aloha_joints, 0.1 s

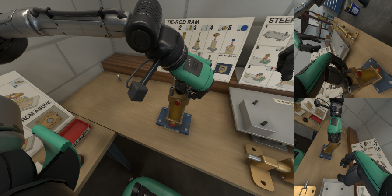R joints 110 66 -69 108 119 -83 -21, 442 -183 1121, 1 0 -100, 34 94 1, 26, tips 14 26 124, 24 67 125, 6 67 125, -10 40 66, -21 39 59. L joints 136 52 -104 132 95 -47 -16, 411 23 1043, 50 4 -86, 2 100 6, 3, tips 16 -38 124, 25 -56 125, 5 -56 125, -9 -41 57, -21 -40 52. Torso joints 205. Base. Head 24 36. Camera 154 36 1256, 63 33 -71, 40 -91 -7
[2.369, 0.900, -1.818, 2.310, 1.665, -0.820, -0.288, 0.04, 0.016, -0.038, 0.124, 0.025, -0.056, 0.125, 0.005, -0.056, 0.125, -0.009, -0.041, 0.057, -0.021, -0.040, 0.052, 1.925, 1.148, -1.199, 1.884, 2.070, -1.443, -0.374, 0.27, 0.014, 0.026, 0.124, 0.024, 0.067, 0.125, 0.006, 0.067, 0.125, -0.010, 0.040, 0.066, -0.021, 0.039, 0.059, 0.205, 0.000, 0.000, 0.000, 0.420, 0.630]

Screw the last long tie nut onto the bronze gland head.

[2.286, 0.936, -1.763, 2.261, 1.841, -0.813, -0.633, 0.00, 0.017, -0.053, 0.118, 0.023, -0.048, 0.122, 0.005, -0.049, 0.121, -0.010, -0.041, 0.057, -0.021, -0.041, 0.052, 1.924, 1.150, -1.199, 1.885, 2.070, -1.443, -0.376, 0.27, 0.015, 0.026, 0.124, 0.024, 0.067, 0.125, 0.006, 0.067, 0.125, -0.010, 0.040, 0.065, -0.021, 0.039, 0.059, 0.206, 0.000, 0.000, 0.000, 0.420, 0.629]
